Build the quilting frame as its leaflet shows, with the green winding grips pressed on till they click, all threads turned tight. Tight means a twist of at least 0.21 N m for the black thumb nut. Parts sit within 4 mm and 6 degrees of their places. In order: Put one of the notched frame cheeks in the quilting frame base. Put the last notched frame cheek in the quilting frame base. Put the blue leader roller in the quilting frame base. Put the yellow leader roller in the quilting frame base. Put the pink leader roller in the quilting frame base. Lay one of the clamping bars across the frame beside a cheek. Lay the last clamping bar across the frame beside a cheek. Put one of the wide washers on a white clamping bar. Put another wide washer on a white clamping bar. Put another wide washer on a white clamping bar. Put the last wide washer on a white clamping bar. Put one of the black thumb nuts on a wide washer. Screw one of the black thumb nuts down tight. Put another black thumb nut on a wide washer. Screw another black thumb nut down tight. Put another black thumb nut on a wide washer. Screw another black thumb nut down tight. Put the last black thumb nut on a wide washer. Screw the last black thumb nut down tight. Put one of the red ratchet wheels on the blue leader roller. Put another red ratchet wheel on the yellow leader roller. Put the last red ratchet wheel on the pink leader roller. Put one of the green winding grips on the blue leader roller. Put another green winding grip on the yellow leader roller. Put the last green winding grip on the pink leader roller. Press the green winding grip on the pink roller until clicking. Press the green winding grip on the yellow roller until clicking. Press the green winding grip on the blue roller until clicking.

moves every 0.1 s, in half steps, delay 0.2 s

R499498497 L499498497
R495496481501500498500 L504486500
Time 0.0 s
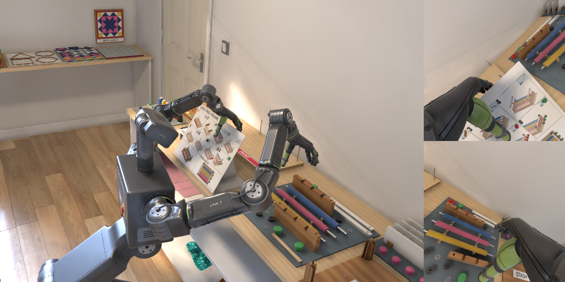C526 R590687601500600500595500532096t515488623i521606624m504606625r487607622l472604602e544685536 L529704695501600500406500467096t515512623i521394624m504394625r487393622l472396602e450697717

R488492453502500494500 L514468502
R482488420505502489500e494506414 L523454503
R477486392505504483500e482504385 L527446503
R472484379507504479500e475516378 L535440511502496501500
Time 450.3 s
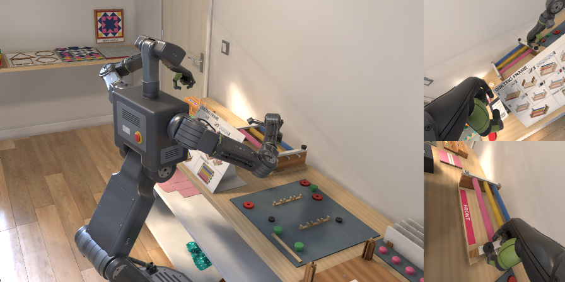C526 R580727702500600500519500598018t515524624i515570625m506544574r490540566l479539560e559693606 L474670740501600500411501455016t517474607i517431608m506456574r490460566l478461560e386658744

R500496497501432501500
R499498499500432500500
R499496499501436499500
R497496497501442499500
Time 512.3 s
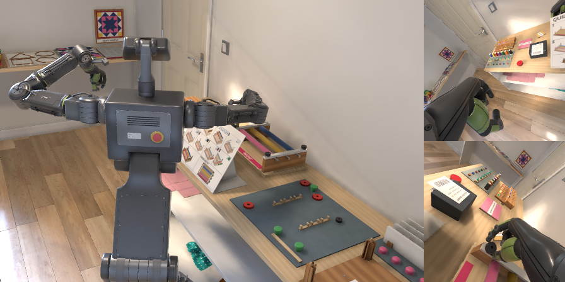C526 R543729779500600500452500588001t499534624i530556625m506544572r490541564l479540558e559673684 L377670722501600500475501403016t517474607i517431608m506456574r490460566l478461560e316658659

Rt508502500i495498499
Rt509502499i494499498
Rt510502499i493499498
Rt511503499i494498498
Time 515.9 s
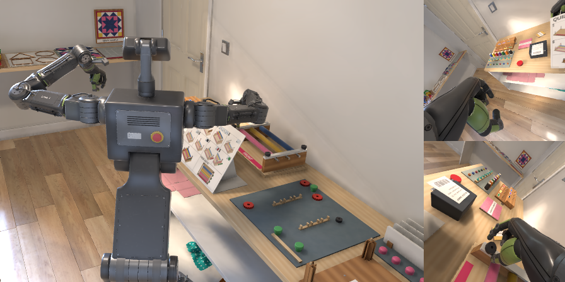C526 R543730779499600500452500588008t497529625i531561625m506544572r490541564l479540558e559673684 L377670722501600500475501403016t517474607i517431608m506456574r490460566l478461560e316658659

Rt507505500i495495499
Rt507504500
Rt508503500i496497499
Rt508502499i495498498
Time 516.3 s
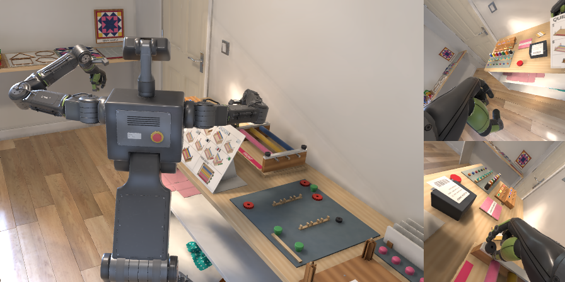C526 R543729779499600500452500588002t499533625i529557625m506544572r490541564l479540558e559673684 L377670722501600500475501403016t517474607i517431608m506456574r490460566l478461560e316658659

Rt510502499i494498498
Rt511503499i493498498
Rt511504499i493497498
Rt511505499i494496499
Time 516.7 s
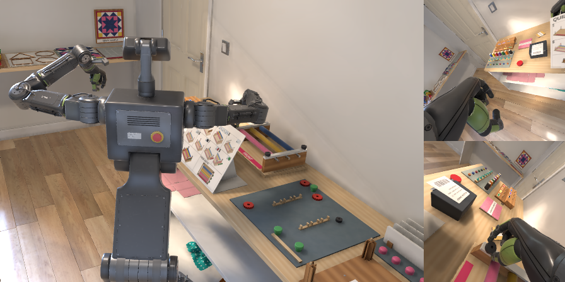C526 R543730779499600500452500588008t503530624i524561625m506544572r490541564l479540558e559673684 L377670723501600500475501403016t517474607i517431608m506456574r490460566l478461560e316658659

Rt510506499i496495499
Rt506499500i497502500
Rt504496500i499504500
Rt502495500i499505500
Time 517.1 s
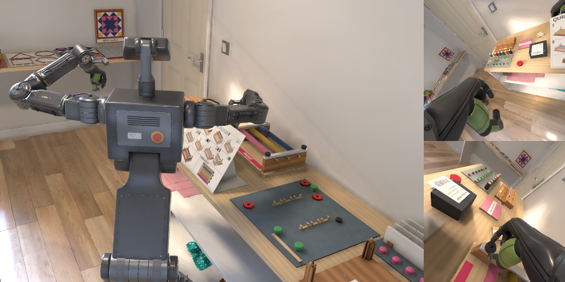C526 R543730779499600500452500588012t511527625i516564626m506544572r490541564l479540558e559673684 L377670722501600500474501403016t517474607i517431608m506456574r490460566l478461560e316658659

Rt498497500i503504500
Rt490501500i509500500
Rt485506500i514495500
Rt486509500i514492500
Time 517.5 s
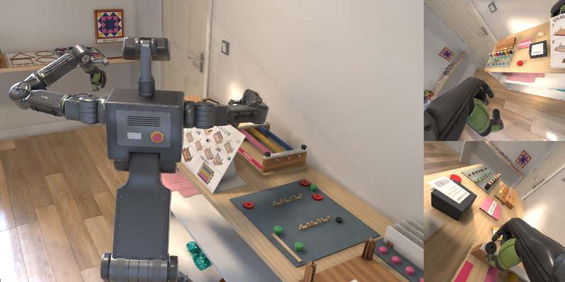C526 R542729779499600500452500588019t512522625i517568626m506544572r490541564l479540558e559673684 L377670722501600500475501403016t517474607i517431608m506456574r490460566l478461560e316658659

Rt493509499i508492499
Rt500509500i500492499
Rt506509500i495492499
Rt507507500i495492499
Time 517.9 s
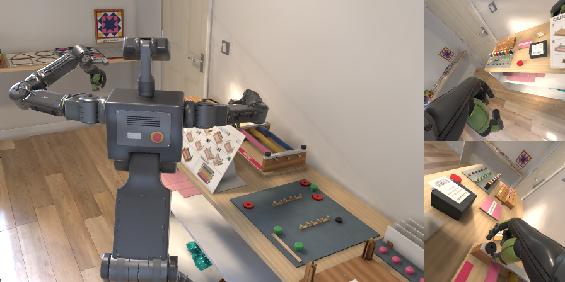C526 R543730779499600500452500588006t497531624i532560625m506544572r490541564l479540558e559673684 L377670722501600500475501403016t517474607i517431608m506456574r490460566l478461560e316658659

Rt507504500i496496499
Rt508503500i496496498
Rt509502500i495497498
Rt510502499i494498498
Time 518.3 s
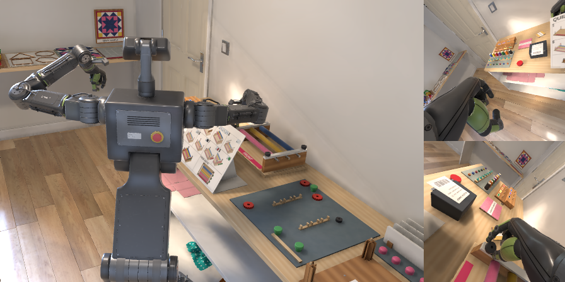C526 R543729779499600500452500588002t499533625i529558626m506544572r490541564l479540558e559673684 L377670722501600500475501403016t517474607i517431608m506456574r490460566l478461560e316658659

Rt510502499i493498498
Rt511503499i493497498
Rt511504499i494496498
Rt510505499i495495499
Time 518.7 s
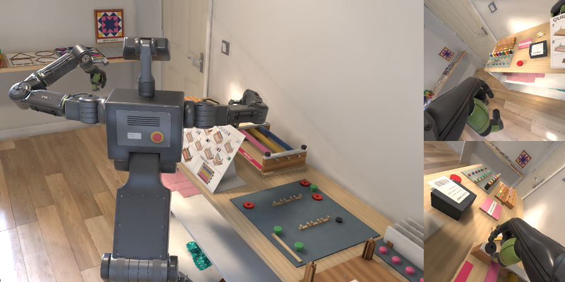C526 R543730779499600500452500588009t505529624i522562625m506544572r490541564l479540558e559673684 L377670723501600500474501403016t517474607i517431608m506456574r490460566l478461560e316658659

hold
Rt504498500i498503500
Rt502495500i499506500
Rt500496500i501505500
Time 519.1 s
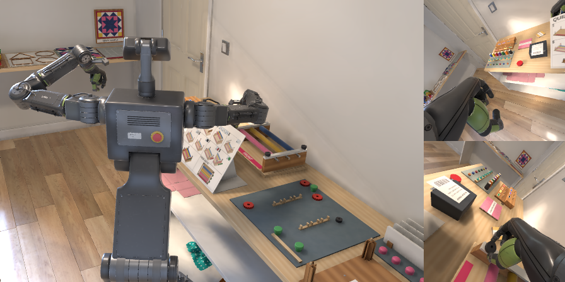C526 R543730779499600500452500588012t512526625i516563626m506544572r490541564l479540558e559673684 L377670722501600500474501403016t517474607i517431608m506456574r490460566l478461560e316658659

Rt493499500i506502500
Rt487503500i513497500
Rt485508500i515493500
Rt489509500i510492500
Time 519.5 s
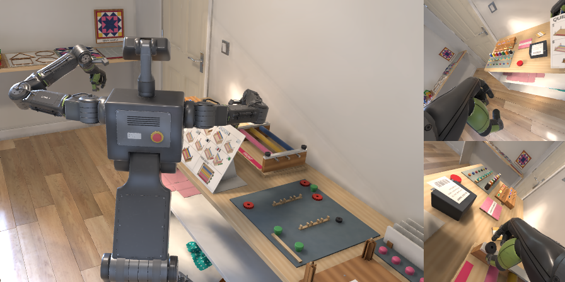C526 R542729779499600500452500588018t509523625i519568626m506544572r490541564l479540558e559673684 L377670722501600500475501403016t517474607i517431608m506456574r490460566l478461560e316658659

Rt497509499i503492499
Rt504509499i496492498
Rt507508499i494492498
Rt507503500i496495499
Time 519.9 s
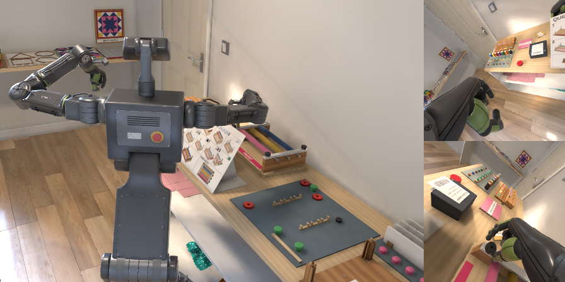C526 R543730779499600500452500588006t497531625i532560626m506544572r490541564l479540558e559673684 L377670722501600500475501403016t517474607i517431608m506456574r490460566l478461560e316658659

Ri497496499
Rt507502500i496497499
Rt509502500i495498499
Rt510502499i494498498
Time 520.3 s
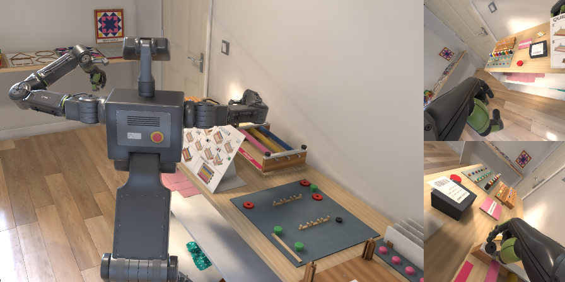C526 R543730779499600500452500588002t500533624i528557625m506544572r490541564l479540558e559673684 L377670722501600500475501403016t517474607i517431608m506456574r490460566l478461560e316658659

Rt511502499i494498498
Rt511503499i493497498
Rt511505499i494496499
Rt509506499i495496499
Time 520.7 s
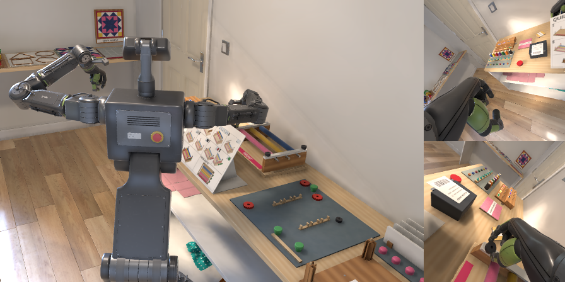C526 R543730779499600500452500588009t506528624i522561625m506544572r490541564l479540558e559673684 L377670723501600500474501403016t517474607i517431608m506456574r490460566l478461560e316658659

Rt505499500i497503500
Rt503496500i499505500
Rt501495500i500506500
Rt496497500i505503500
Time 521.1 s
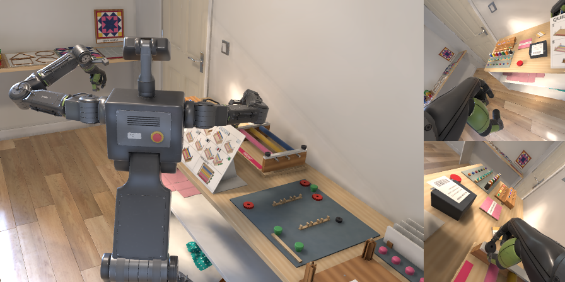C526 R543730779499600500452500588014t513526625i515564625m506544572r490541564l479540558e559673684 L377670722501600500474501403016t517474607i517431608m506456574r490460566l478461560e316658659

Rt489501500i511499500
Rt485506500i515494500
R500498498t486509500i512492500
Rt494509500i506492500
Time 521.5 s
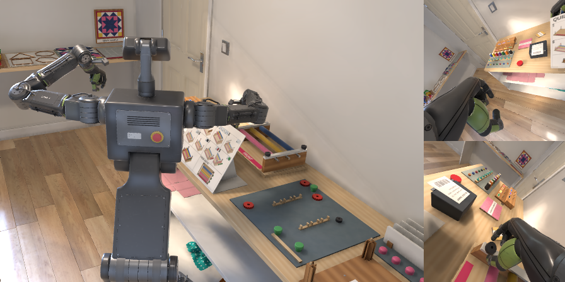C526 R542730779499600500452500588018t506523625i523567625m506544572r490541564l479540558e559673684 L377670722501600500475501403016t517474607i517431608m506456574r490460566l478461560e316658659

Rt502509500i499492499
Rt507509499i495492498
Rt507505500i494494499
Rt506503500
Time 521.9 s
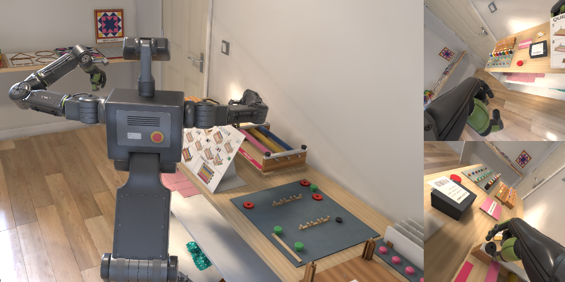C526 R543730779499600500452500588003t498533625i531557625m506544572r490541564l479540558e559673684 L377670722501600500475501403016t517474607i517431608m506456574r490460566l478461560e316658659

Rt506502500i496497499
Rt508502499i496498498
Rt509502499i494499498
Rt511502499i494499498
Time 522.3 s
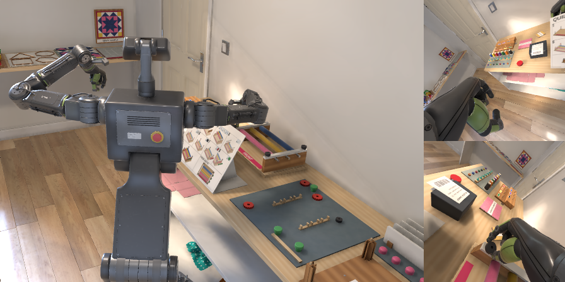C526 R543730779499600500452500588004t500532625i527557626m506544572r490541564l479540558e558673684 L377670722501600500475501403016t517474607i517431608m506456574r490460566l478461560e316658659

Rt511503499i494498498
Rt511505499i494497499
Rt509506499i495496499
Rt505500500i496502500
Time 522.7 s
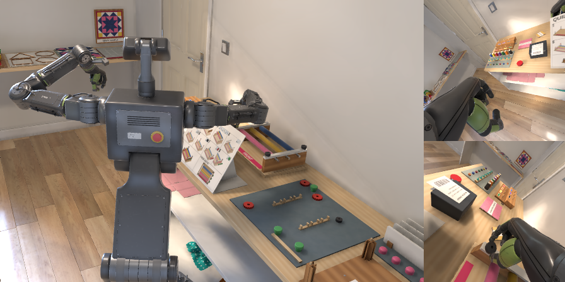C526 R543730779499600500452500588011t507527624i520562625m506544572r490541564l479540558e559673684 L377670722501600500474501403016t517474607i517431608m506456574r490460566l478461560e316658659

Rt503498500i498504500
Rt502496500i499506500
Rt498497500i502504500
Rt492500500i508501500
